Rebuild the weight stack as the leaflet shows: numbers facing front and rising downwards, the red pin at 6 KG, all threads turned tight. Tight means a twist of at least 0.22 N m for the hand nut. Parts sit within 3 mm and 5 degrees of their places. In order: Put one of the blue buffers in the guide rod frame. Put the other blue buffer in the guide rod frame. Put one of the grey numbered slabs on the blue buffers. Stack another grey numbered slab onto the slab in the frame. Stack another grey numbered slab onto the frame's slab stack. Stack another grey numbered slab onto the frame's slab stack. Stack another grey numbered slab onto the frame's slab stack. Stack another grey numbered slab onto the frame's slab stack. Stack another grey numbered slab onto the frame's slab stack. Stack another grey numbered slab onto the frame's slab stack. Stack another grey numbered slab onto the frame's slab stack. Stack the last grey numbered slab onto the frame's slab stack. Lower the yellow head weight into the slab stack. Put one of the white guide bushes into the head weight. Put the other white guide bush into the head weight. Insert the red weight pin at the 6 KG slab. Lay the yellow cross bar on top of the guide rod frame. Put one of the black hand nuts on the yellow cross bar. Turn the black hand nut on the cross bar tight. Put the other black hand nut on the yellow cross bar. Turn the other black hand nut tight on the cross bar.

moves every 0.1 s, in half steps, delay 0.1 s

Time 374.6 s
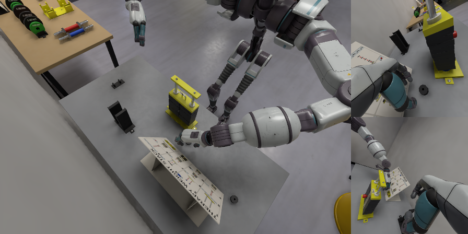C560 R465622418504595469512469406027t524526634i525591635m509555593e474612566 L523699326500600500597500474049t521477653i534407654m509407654e651603328

R500500500
hold
L501504510
L504514530
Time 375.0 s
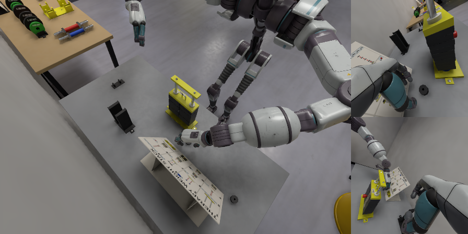C560 R465622418504595469512469406027t524526634i525591635m509555593e474612566 L523699326500600500597500474049t521477653i534407654m509407654e651603328

L505528540
L503540532e490504501
L503546520
L502540508
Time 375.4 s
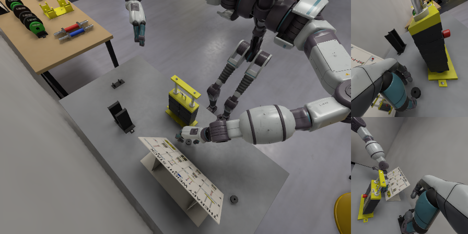C560 R465622419504595469512469406027t524526634i525591635m509555593e474612566 L524706333500600500597500474049t521477653i534407654m509407654e650603328

L502534501
L500524500
L500516500
hold
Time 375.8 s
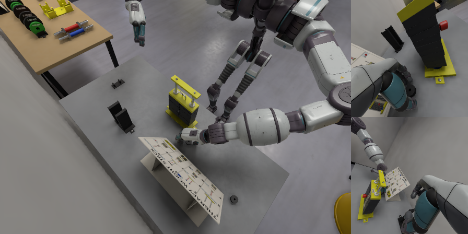C560 R465622418504595469512469406027t524526634i525591635m509555593e474612566 L524713334500600500597500474049t521477653i534407654m509407654e649607328

hold
Lt500498500i500501500m500502500
Lt500494500i500505500m500505500
hold
Lt500495500i500505500m500505500
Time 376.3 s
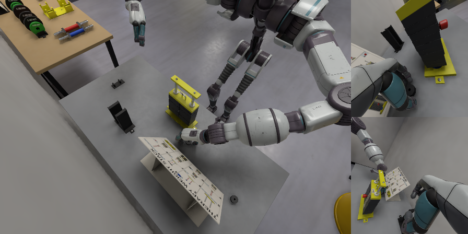C560 R464622418504595469512469406027t524526634i525591635m509555593e474612566 L524713334500600500597500474043t521474653i534410654m509410654e649607328

Lt500496500i500505500m500505500
Lt500496500i500505500m500505500
Lt500496500i500505500m500505500
Lt500495500i500505500m500505500
